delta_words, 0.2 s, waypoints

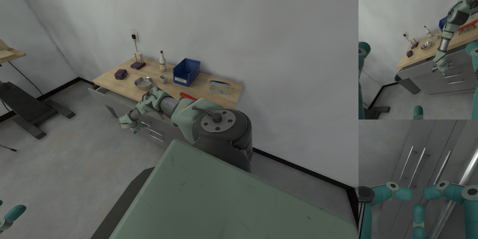R -297 750 558, -1 87 49, 52 -41 75, 19, tips 0 -18 133, 16 6 133, -15 9 133. L -381 277 25, 15 7 99, 99 6 -16, 142, tips 0 82 147, 71 -41 147, -71 -41 147. Camera 748, 0 76 64, 100 0 0

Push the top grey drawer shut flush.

R right 30 away 54 tipaway 0 open 3t500500500i500508501m500502500 L left 1 near 2 tipaway 0
